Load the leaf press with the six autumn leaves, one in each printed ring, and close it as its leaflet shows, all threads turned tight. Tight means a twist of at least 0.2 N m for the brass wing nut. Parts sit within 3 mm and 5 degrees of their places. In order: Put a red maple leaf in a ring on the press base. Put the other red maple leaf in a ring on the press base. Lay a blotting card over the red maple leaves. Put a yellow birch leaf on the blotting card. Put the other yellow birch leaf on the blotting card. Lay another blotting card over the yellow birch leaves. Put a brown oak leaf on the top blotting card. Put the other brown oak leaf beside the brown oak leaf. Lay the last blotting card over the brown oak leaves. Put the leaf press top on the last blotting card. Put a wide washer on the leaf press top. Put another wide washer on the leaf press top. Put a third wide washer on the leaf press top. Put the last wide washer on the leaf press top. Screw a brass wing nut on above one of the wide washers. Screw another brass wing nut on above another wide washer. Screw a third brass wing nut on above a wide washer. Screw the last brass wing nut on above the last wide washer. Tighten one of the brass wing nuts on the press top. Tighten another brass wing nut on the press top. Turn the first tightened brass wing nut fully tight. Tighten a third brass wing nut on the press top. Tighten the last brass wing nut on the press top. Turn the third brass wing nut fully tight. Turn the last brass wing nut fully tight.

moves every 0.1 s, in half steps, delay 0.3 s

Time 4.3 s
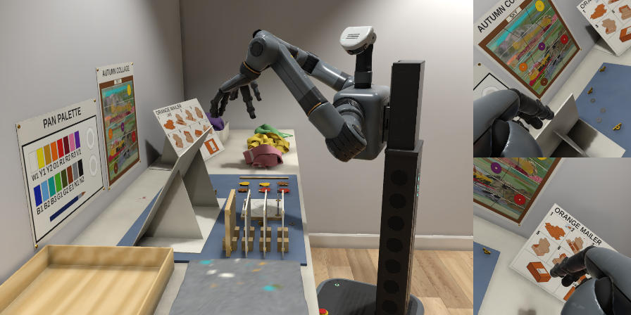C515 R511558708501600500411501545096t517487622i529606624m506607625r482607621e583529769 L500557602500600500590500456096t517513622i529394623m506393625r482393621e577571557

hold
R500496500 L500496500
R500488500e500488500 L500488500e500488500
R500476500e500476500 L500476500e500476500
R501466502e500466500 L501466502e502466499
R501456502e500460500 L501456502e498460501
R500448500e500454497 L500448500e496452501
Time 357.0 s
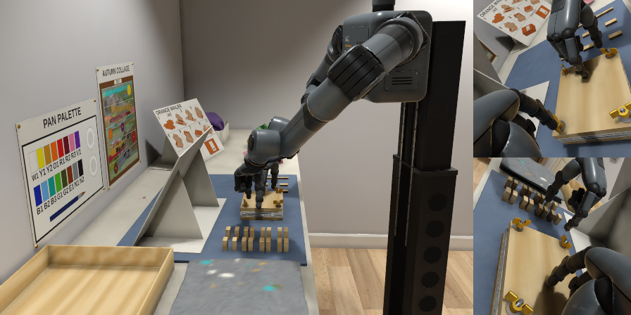C515 R526623613497600495442495419049t516502623i528591625m506544575r487541567e585546707 L512614567500600500542500409048t516498623i527411625m506456575r487459566e561518483

L492502506
hold
hold
L498502501
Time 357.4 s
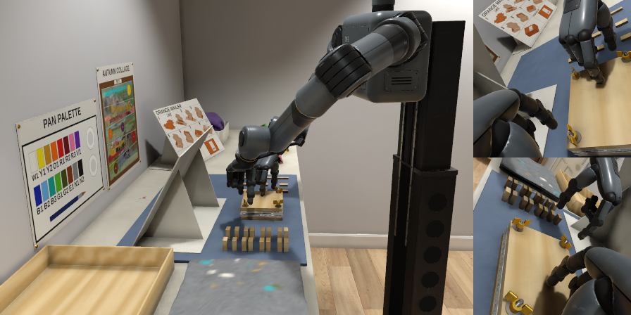C515 R526623613498600495442495419049t516502623i528591625m506544575r487541567e585546707 L506613572500600500542500409048t516498623i527410625m506456575r487459566e556518487

hold
L496502501
L494502502
L497502503
hold
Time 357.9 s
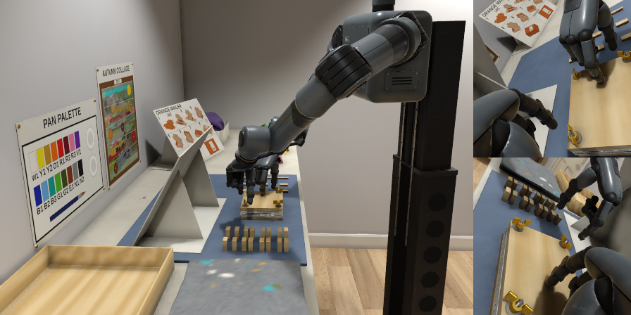C515 R526623613498600495442495419049t516502623i528591625m506544575r487541567e585546707 L506613572500600500542500409048t516498623i527410625m506456575r487459566e556518487

hold
hold
L498514488
L499524477
L500530482
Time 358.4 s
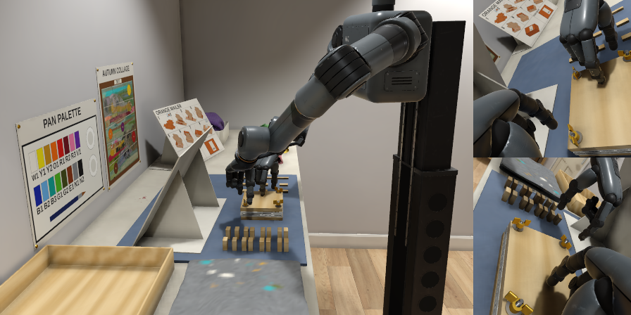C515 R526623613498600495442495419049t516502623i528591625m506544575r487541567e585546707 L506613572500600500542500409048t516498623i527410625m506456575r487459566e556518487

L498528494
L499518511
L503506521
L511500525
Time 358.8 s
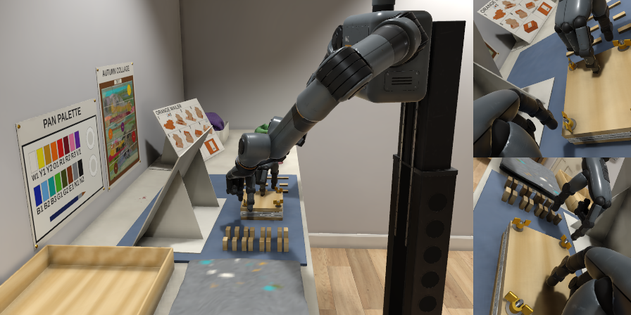C515 R526623613497600495442495419049t516502623i528590625m506544575r487541567e585546707 L506619568500600500542500409048t516498623i527410625m506456575r487459566e557520487

L515500521
L522502513
L528502508i500499499
L529502497i500499499
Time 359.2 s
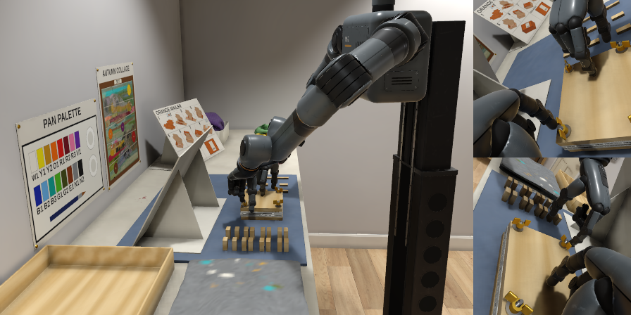C515 R526623613498600495442495419049t516502623i528590625m506544575r487541567e585546707 L508619572500600500542500409048t516498623i527411626m506456575r487459566e558523488

Ri498482500 L524502485
L516502479
L508504472i499506501
L496504474i499509501
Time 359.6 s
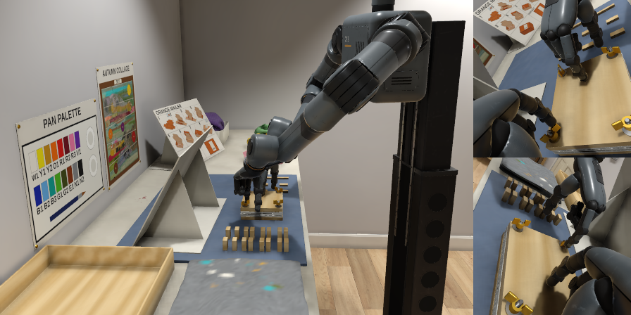C515 R526623613498600495442494418049t516502623i528590625m506544575r487541567e585546707 L512619572500600500542501409051t516498623i528405624m506456575r487459566e561525486

L488504476i499512502
L489506481i499514502
L494510487i499513502
Ri498480500 Li498515502
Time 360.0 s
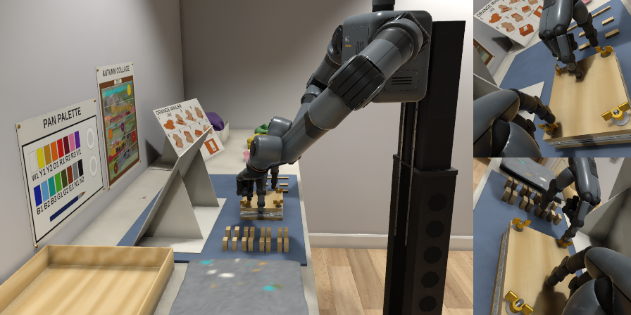C515 R526623613497600495442495419049t516502623i528591625m506544575r487541567e585546707 L513619568499600501541502409052t516498623i528403624m506456575r487459566e562522484

Li498516501
L495506491i498517501
L496494495i498519501
L500480500i498519501
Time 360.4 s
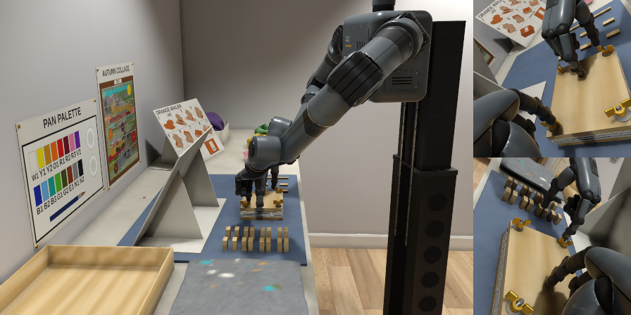C515 R526623613497600495442494419049t516502623i528591625m506544575r487541567e585546707 L512619568500600502541502409052t516498623i528403624m506456575r487459566e562521484

L513468500i498520501
L532464504i500498500
L559478507i501490500
L575494507i501488500
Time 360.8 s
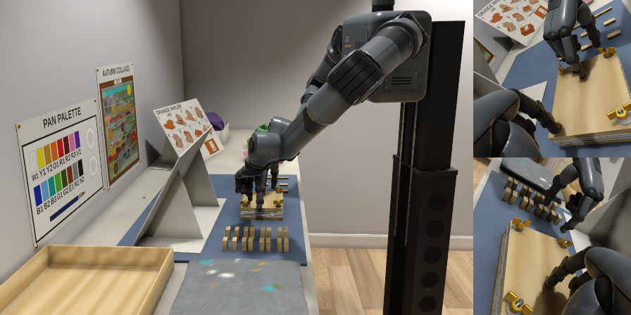C515 R526623613498600495442494418049t516502623i528590625m506544575r487541567e585546707 L513616568500600501542501409043t516498623i527420625m506456575r487459566e562520483

Ri498481499 L570506506
L552508503
Ri498481499 L527506504
Ri498482499
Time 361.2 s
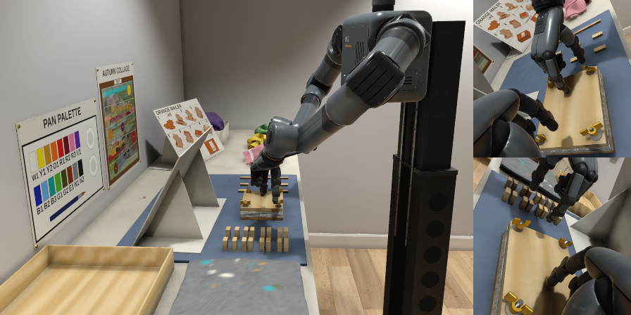C515 R526623613498600495442494418048t516502623i527590625m506544575r487541567e585546707 L526612569500600500542501409047t516498623i527412625m506456575r487459566e570521478

hold
hold
L511514509
Ri498482500 L520526517497500500500
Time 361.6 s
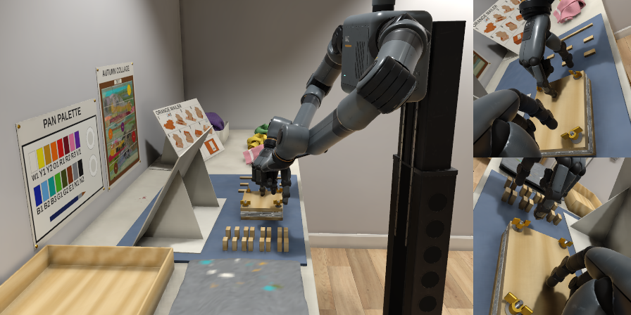C515 R526623613498600495442495419048t516502623i527590625m506544575r487541567e585546707 L531613569500600501542501409048t516498623i527410625m506456575r487459566e575524476

L515530514
L506526508
L511516501
L520506496e512498492
